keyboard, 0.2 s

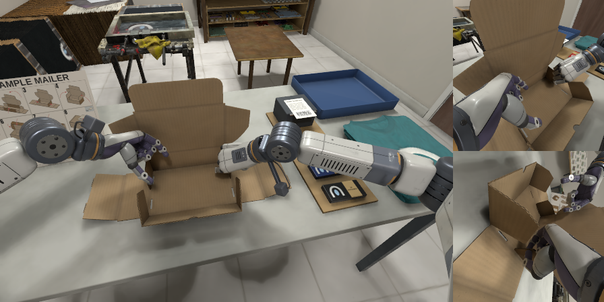R 10 516 424, -9 86 50, -98 0 -18, 0, tips 18 40 105, 19 54 107, 6 45 62, -10 43 56, -22 42 51. L -174 423 360, 57 81 -15, -22 -3 -97, 51, tips 15 -1 125, 15 -92 125, 6 -44 75, -10 -40 66, -22 -39 60. Base. Head -12 46. Camera 553, 0 72 70, 100 0 0

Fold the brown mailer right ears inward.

L> a8 k3 q5 l6
